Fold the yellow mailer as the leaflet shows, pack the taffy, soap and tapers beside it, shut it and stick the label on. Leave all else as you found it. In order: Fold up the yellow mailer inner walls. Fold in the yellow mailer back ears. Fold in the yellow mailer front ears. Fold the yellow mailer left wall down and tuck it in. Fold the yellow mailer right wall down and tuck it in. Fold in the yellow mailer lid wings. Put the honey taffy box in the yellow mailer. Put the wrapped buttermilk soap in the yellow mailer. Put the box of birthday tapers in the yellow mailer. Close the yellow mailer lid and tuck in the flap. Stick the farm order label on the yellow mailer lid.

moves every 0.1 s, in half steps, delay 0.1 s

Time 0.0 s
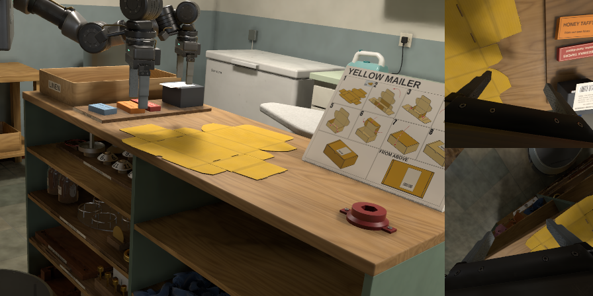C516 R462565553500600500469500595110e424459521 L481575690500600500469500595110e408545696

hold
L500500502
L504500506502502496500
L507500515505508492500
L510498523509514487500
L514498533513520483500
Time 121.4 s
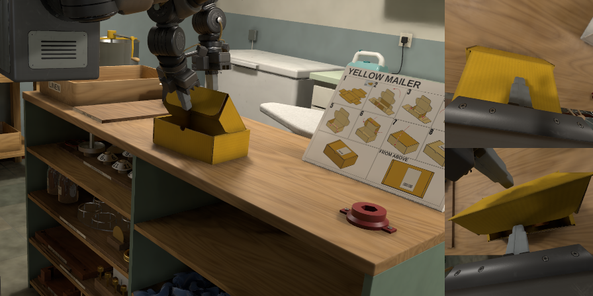C516 R489579609526585546572515433000e519486559 L505576627513598488572483433000e445481659

R498512498500500498500 L487514487
R494524494502500498500 L476526476
R492536493502500496500 L474532474
R496536496504502496500 L481526483
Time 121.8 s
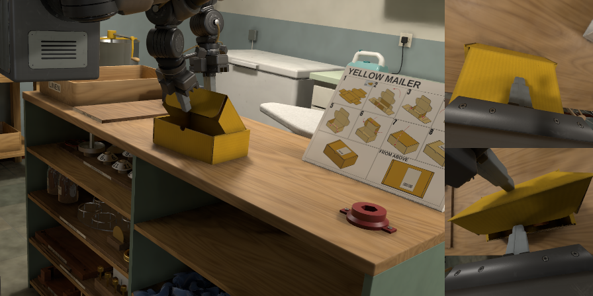C516 R488581609527584547573514433000e518488561 L503578624513598488572482433000e445482659

R498532496504502496500 L487522485
R498526496504500496500 L491518489
R498522498 L491516491
R498512494 L493514491
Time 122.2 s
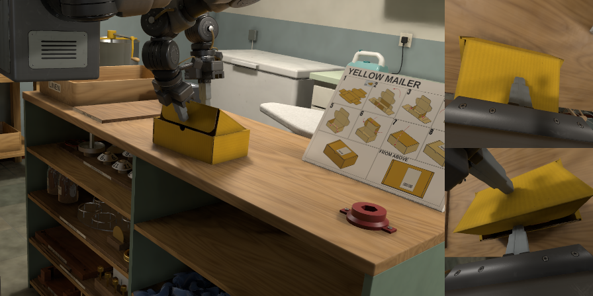C516 R487587608529583549572515433000e517494563 L501582622513598488572482433000e445484660

R498482476496500506500e505474490 L494512494
R501450458489498511500 L494512494
R532442452485496517500 L494514494
R566454453483496519500 L492518493
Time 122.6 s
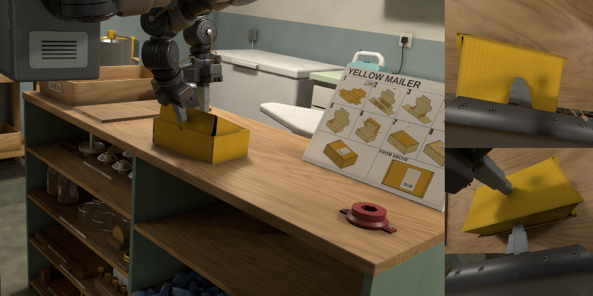C516 R486585604526585547572515433000e518490561 L500584621513598488572482433000e446486660

R591466459483496519500 L494526494
R599470461483496519500 L496530494
R597472465483496519500 L498530496e506514494
R597472465485496519500 L498526498
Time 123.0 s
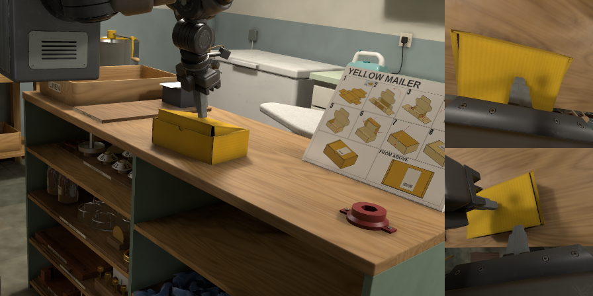C516 R501577595514592537572516433000e532485534 L499588620513598488572483433000e446489660

R597472465485496519500e517482411 L498522500
R591474465485496517500 L500518500
R560482478489496511500 L500512500
hold
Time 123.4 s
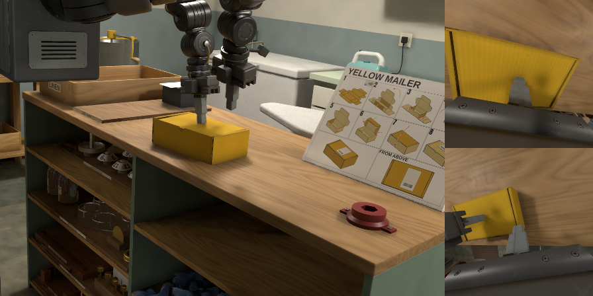C516 R519572588501596527572518433000e537482516 L499592619513598488572483433000e447490659

hold
hold
hold
L498460504500498500500
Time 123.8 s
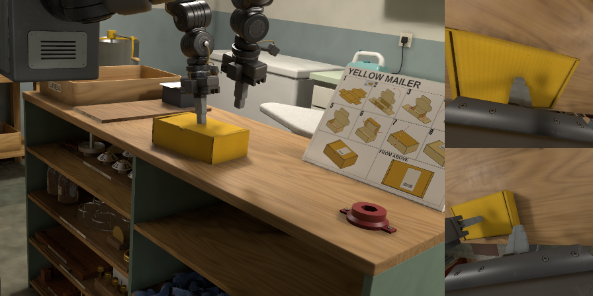C516 R522571587499597525572518433000e537482514 L499592619513598488572482433000e447491659

R502500500 L495416512498494496500
L487400545493484487500
L472424578485474481500
L462456608482468477500e381492618
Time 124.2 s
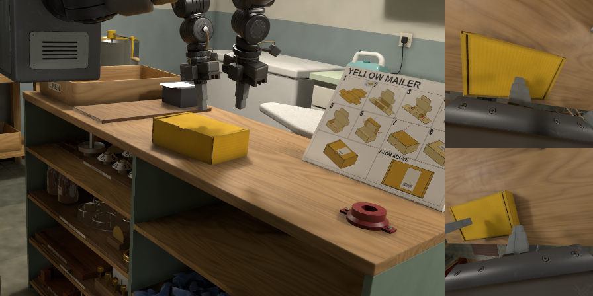C516 R523571587499597525572518433000e537482514 L498580622517598487574479436000e442483664

R498500504 L459478621482466475510e369510615
L459492623482468473508e362524604
L461494621484468473514
L461492617484468473500
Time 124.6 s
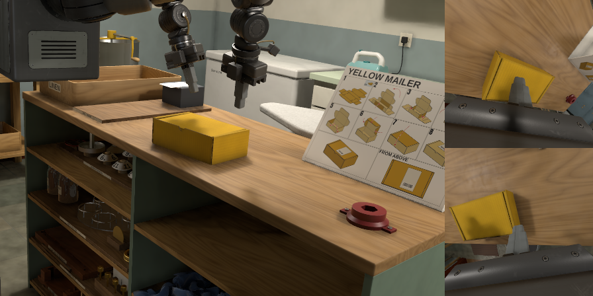C516 R522571587499597525572518433000e537482514 L491574644536592482581460457005e418483685

L459492619484466475516
L457492621482466475500
L459492625482466475510e363544534
L459492625482466473500e368540522
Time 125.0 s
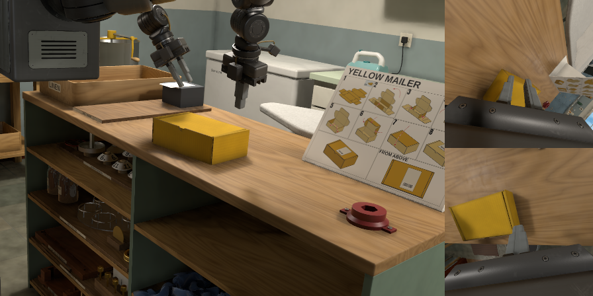C516 R523571587499597525572518433000e537482514 L482572670557580482579440484029e384494700

L459492623484468473509e383536511
L457492621484468475500
L455496621484466475506
L451502623484466473500
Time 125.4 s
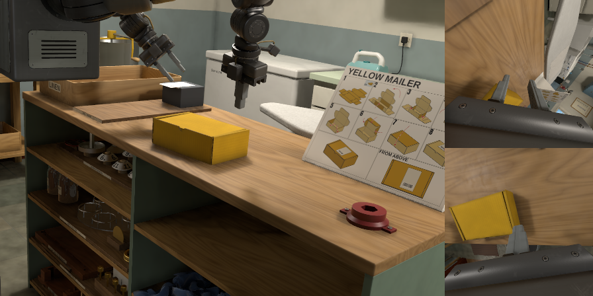C516 R522571587499597525572518433000e537482514 L475571691571569487570428504039e367499701

L447510618484468473500
L441518616484466473500
L438526612484468475500
L434534605489478483500e467528492
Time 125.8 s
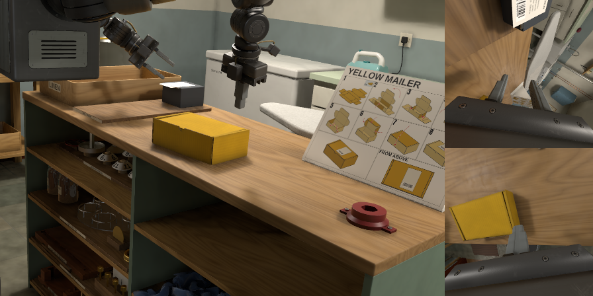C516 R522571587499597525572518433000e537482514 L465572715584554498552419527045e351507700

L437534598495488492500e484518495
L457524565e494510498
Le502502500
L500502502
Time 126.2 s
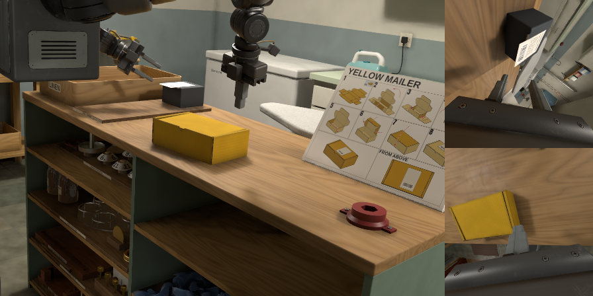C516 R523571587499597525572518433000e537482514 L453578733588547504543417537045e347512699

hold
hold
hold
L521524518
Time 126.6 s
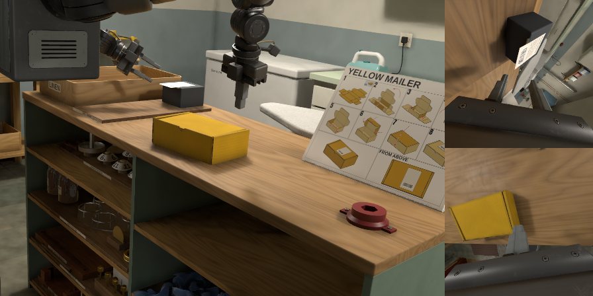C516 R523571587499597525572518433000e537482514 L453579733588547504543417537045e347512699

L542544535
L549546538
L542528533
L532510526
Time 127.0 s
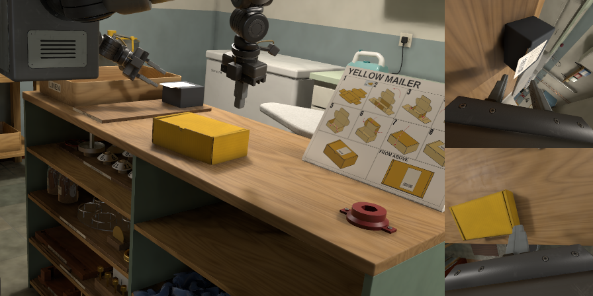C516 R522571587499597525572518433000e537482514 L459585738588547504543417537045e357516700

L526500522
L517498515
hold
hold
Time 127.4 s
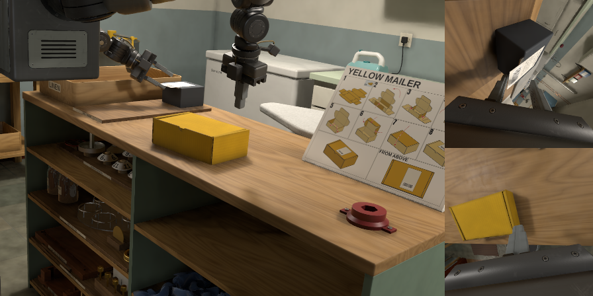C516 R522571587499597525572518433000e537482514 L465586743588547504543417537045e364519700

L500500500500500498496
hold
L498498500500500500496
L500498500500500500496
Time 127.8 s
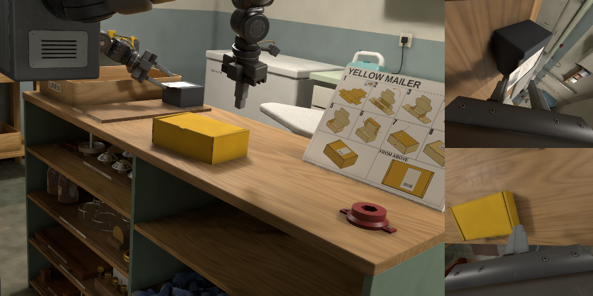C516 R522571587499597525572518433000e537482514 L465586743588547504542417537040e364519700

hold
L500500500500500500496
hold
L500500498500500500496
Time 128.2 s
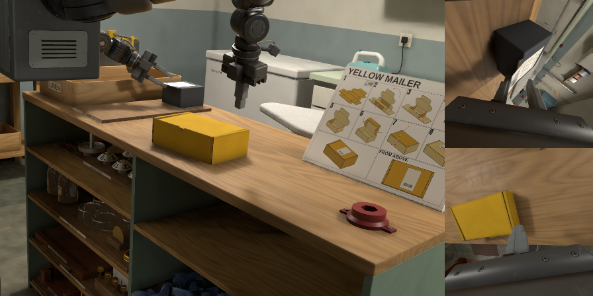C516 R523571587499597525572518433000e537482514 L465586743588547504542417537033e364519700

L500500498
L500500500500500500496
hold
L500500500500500500496
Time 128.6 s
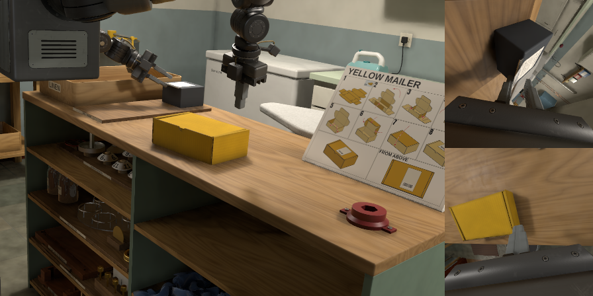C516 R523571587499597525572518433000e537482514 L465586743588547504542417537025e364519700

hold
L500498498500500500496
hold
L500498500500500500496
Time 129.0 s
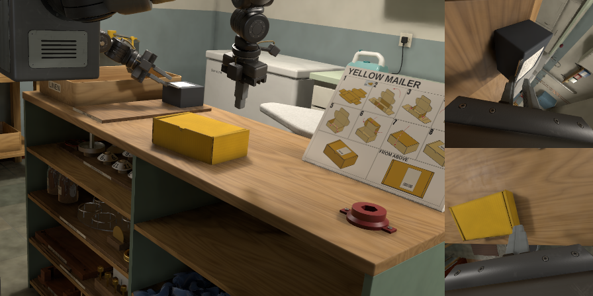C516 R523571587499597525572518433000e537482514 L465586743588547504542417537017e364519700

hold
L500500500500500500497
hold
L500500500500500500497
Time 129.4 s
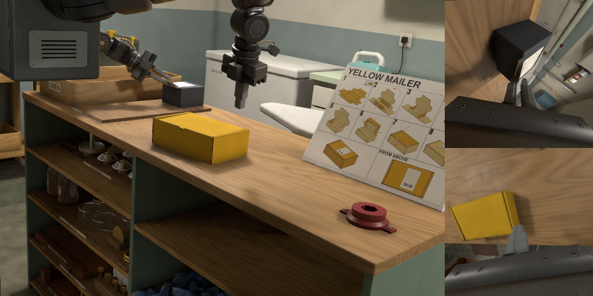C516 R523571587499597525572518433000e537482514 L465586743588547504542417537010e364519700

hold
L500500500500500500497
hold
hold
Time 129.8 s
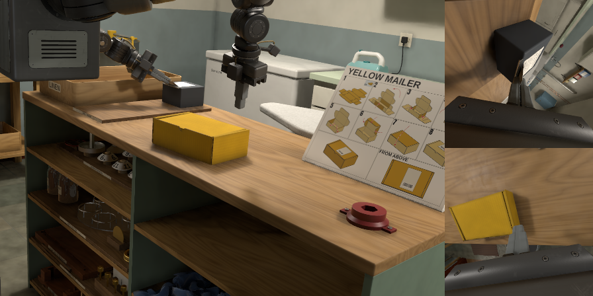C516 R523571587499597525572518433000e537482514 L465586743588547504542417537000e364519700

L492484493
L485466485
L474444472
L473430460
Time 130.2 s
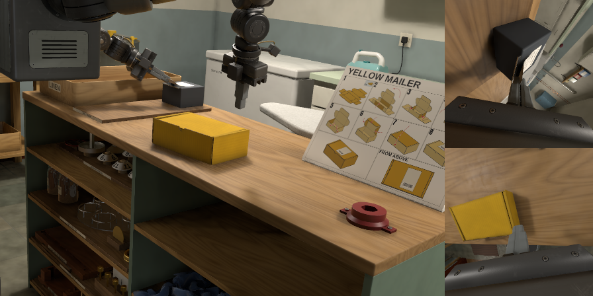C516 R523571587499597525572518433000e537482514 L463582742588547504542417537000e359515700

L483438433
L499456408500500500500
L516478389502498500500e462484493
L524490385502496498500e482494497
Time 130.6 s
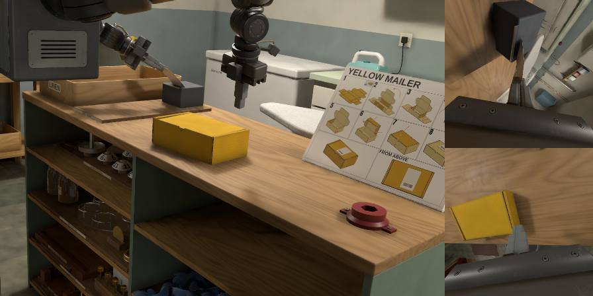C516 R522571587499597525572518433000e537482514 L460572730588547505542417537000e350510699

L529500382e498500500
L527500384500498498500e512502503
L529500382500498498500
L529500382500496498500
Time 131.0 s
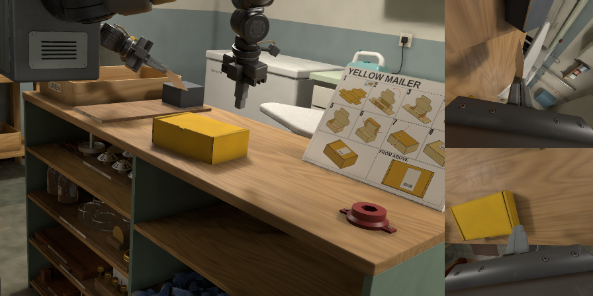C516 R523571587499597525572518433000e537482514 L465571708589546507540416537000e348509699

L531500382
L529502384502498498500
L529500384502498498500
L527500384502496498500
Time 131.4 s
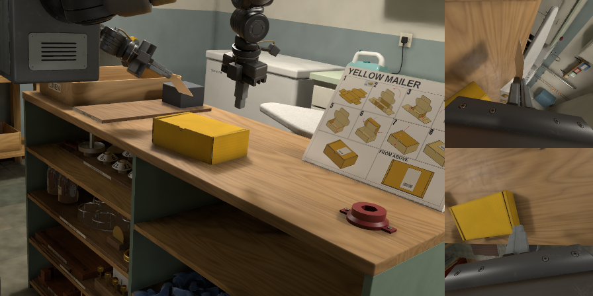C516 R523571587499597525572518433000e537482514 L471571685589545510539416537000e355512700

L529500384e582536500
L529502384502496498500e589548494
L529500384e593566485
L528502386502496498500e590596471
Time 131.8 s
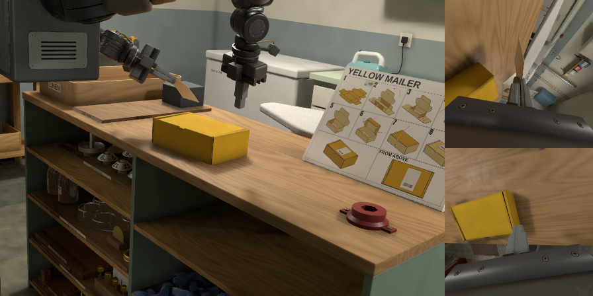C516 R522571587499597525572518433000e537482514 L476571663589544512537415537000e370520700

L525498400e577610460
L520500413500498498500e558634442
L518498425500498496500e538664415
R495498512 L517498433e525690377
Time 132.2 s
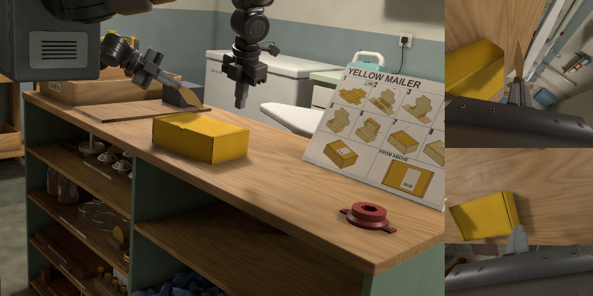C516 R523571587499597525572518433000e537482514 L481571643589543514536414537000e385539693

R492496527498500502500 L516498443502498498500e510708334
R489496537 L516498449e498708283
R487496541496500504500 L513502455e497684239
R485496547 L517508457504494494500e494630253
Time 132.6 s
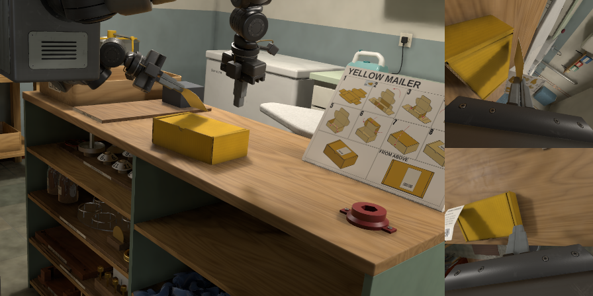C516 R522570591498597524572518433000e536482518 L484571629589543514535414537000e389576665

R481494563496498504500 L534516448513494489500e496568333
R478492581496498506500 L555520440521496482500e502526412
R475492592494498506500 L565520433526498478500e512510451
R478492583494498506500 L557518438522500480500e515506463
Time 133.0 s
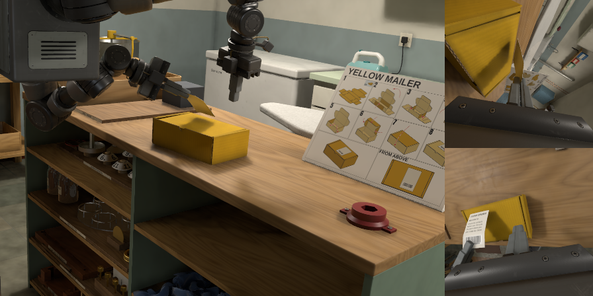C516 R518569605495598521572518433000e531481536 L491574617592535520528409530000e389594628

R487494547 L531506460513500487500e511502481
L511500481e504500496
Le500500502
hold
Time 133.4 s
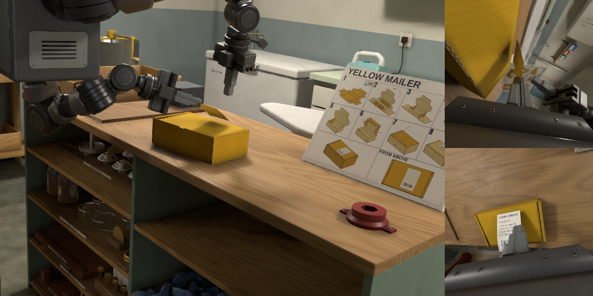C516 R515568613493598518572518433000e528481542 L497575611594526522521405523000e390594625

hold
hold
hold
L500498502
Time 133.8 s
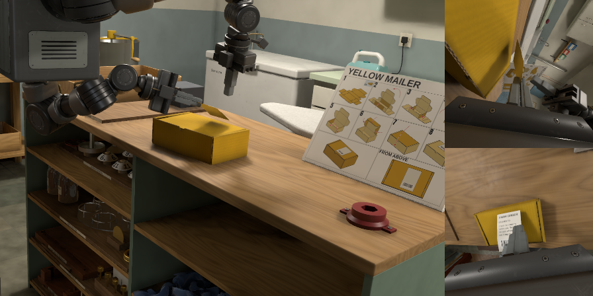C516 R515568613493598519572518433000e528481542 L497575611594526522521405523000e390594625

hold
hold
hold
R484520521496500500500 L500516498
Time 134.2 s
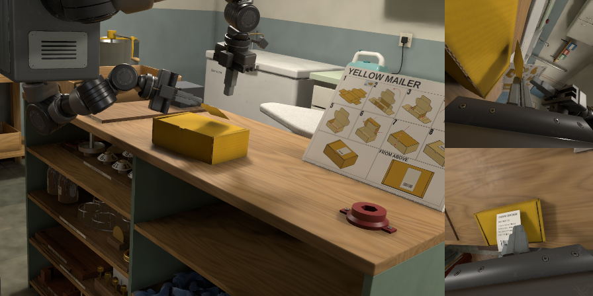C516 R515568613493598519572518433000e528481542 L497575611594526522521405523000e390594626

R469542538492500499500 L498530496
R460560549488498499500 L494540494
R464564548488498499500 L490540495
R476568532490498499500 L491538489
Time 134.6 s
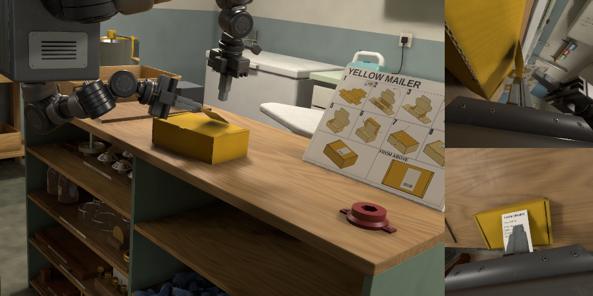C516 R510576620493599513573514433000e522487555 L497580610594526522521405523000e387595627

R487572513492500499500 L491536487
R496562500494500500500 L495522488
R500548498496500500500
R500530500498500498500
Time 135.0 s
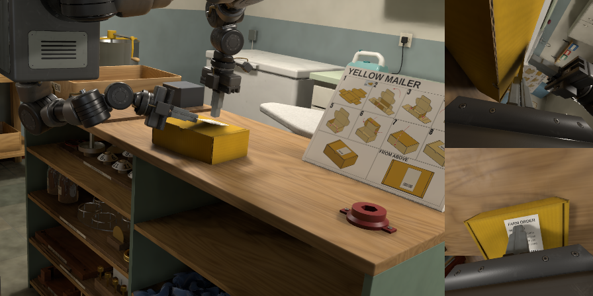C516 R508588623493599508573511432000e518494561 L495586608594526522521405523000e384595627

R500520500 L498500502500500500514
R498512502
hold
R500512500
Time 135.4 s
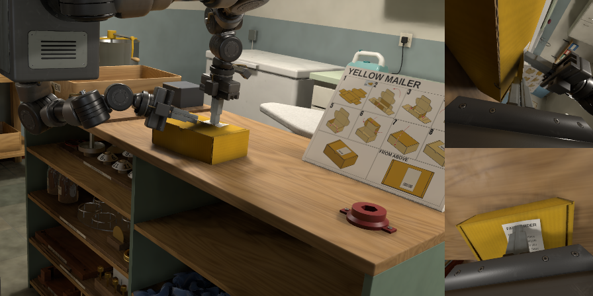C516 R508591623494600507573509432000e518496562 L495586608594526522521405523006e384595627

L496500500
L486496499
L470490498
L449482512498496502500
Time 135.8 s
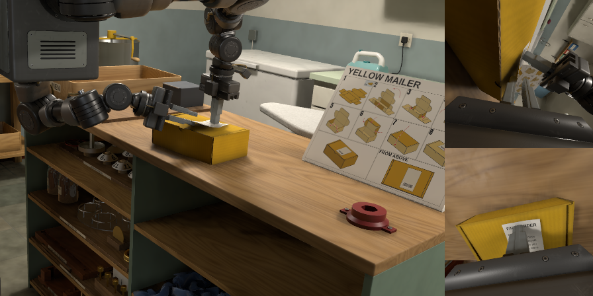C516 R508591623494600507573509432000e518496562 L494586608594526522521405523014e383595626

R500510500 L434474531496490502500e457508483
R498498500 L430474559494484504500e459506489
R496486498 L436476580494482506511e457506487
R479482480 L449478597494480506500e459504483
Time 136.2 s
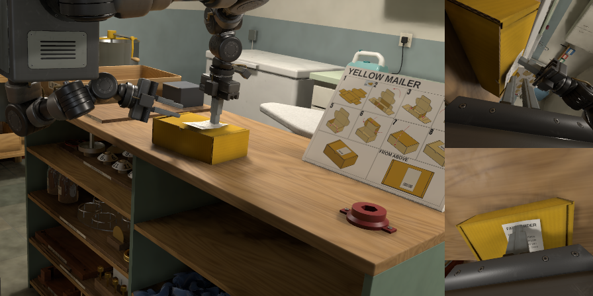C516 R508591623494600507573509432000e518496562 L481581615592528528521406527014e373597623

R465486461 L458480601494480506528e467502488
R463502457 L466482604494480504500e485498513
R476514472 L474484606494482504529e496496530
R489522489 L480488611494484504500e493488562
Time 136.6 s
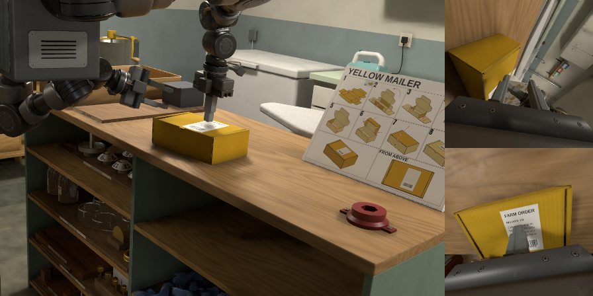C516 R502589617494600507573509432000e521494559 L474578632587532536521408533043e369597623

R496520500 L482488607496488504500e486476587
R500514502 L487492571e486476575
R500510502 L492496529e493488536
R500498500 Le500500504
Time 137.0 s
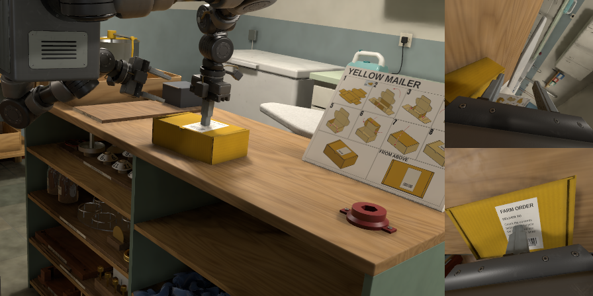C516 R501592616494600507573509432000e521496558 L470575651584535542520409537060e367593637

R496484498
R480480478
R463484461e511480481
R463504459e509496487
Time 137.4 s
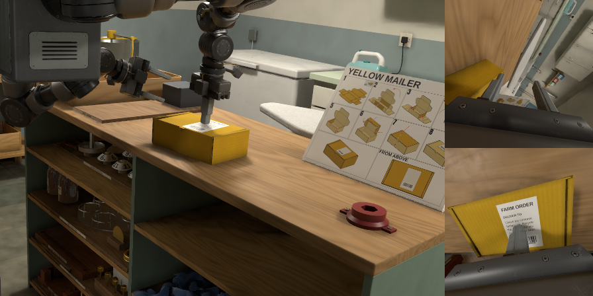C516 R500590615494600507573509432000e522494557 L470575651584535542520409537060e367593638

R476516474
R489524489
R498520498
R500514500
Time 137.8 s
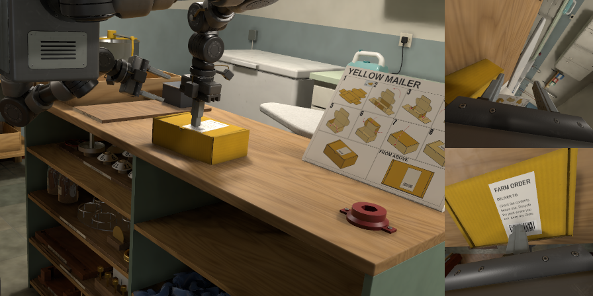C516 R495592609494600507573509432000e523495555 L470575651584535542520409537060e367593638

R500512500
hold
R500512500498500502500 L502502502
hold
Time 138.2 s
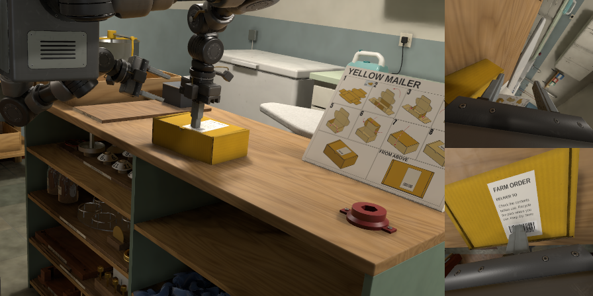C516 R495592609494600507573509432000e523495555 L470575651584535542520409537060e367593638

hold
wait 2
L504502500
hold
hold
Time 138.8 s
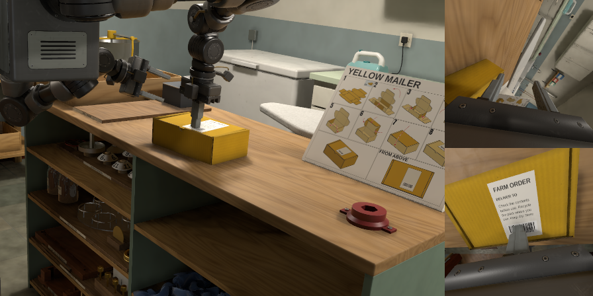C516 R495592609494600507573509432000e523495555 L470575651584535542520409537060e367593638

hold
R502468498
R511428493500500502517
R534404480500500500500
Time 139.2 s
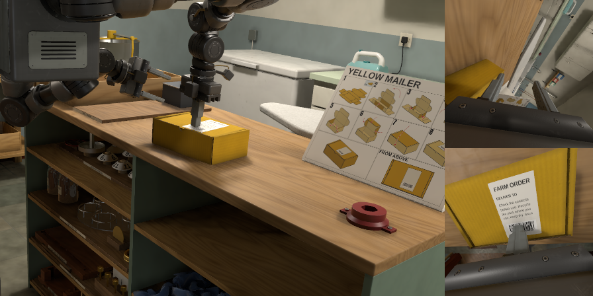C516 R495586609493600507573509432000e524491554 L470576651584535542520409537060e367593638

R557412460500500500539
R576430447
R589446440500500500540
R593456441500500500532e526462420
